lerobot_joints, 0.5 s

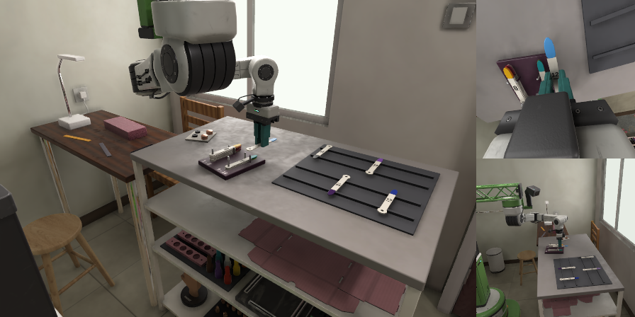R joints -74 76 93 120 -76 -94 -36, 677 85 942, 0 0 -100, -16 -99 0, 15. Torso joints 439. Base. Camera -81 -412 1321, 71 56 -44, 61 -79 -1
{"j1.pos": -74.4, "j2.pos": 76.4, "j3.pos": 92.9, "j4.pos": 119.5, "j5.pos": -76.5, "j6.pos": -94.0, "j7.pos": -35.7, "grip.pos": 16, "t1.pos": 439.4, "forward.pos": 0.0, "left.pos": 0.0, "turn_left.pos": 0.0}

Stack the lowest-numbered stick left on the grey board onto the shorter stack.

{"j1.pos": -86.5, "j2.pos": 76.5, "j3.pos": 96.1, "j4.pos": 124.0, "j5.pos": -74.9, "j6.pos": -92.7, "j7.pos": -27.0, "grip.pos": 11, "t1.pos": 439.3, "forward.pos": -0.1, "left.pos": 0.0, "turn_left.pos": 0.0}
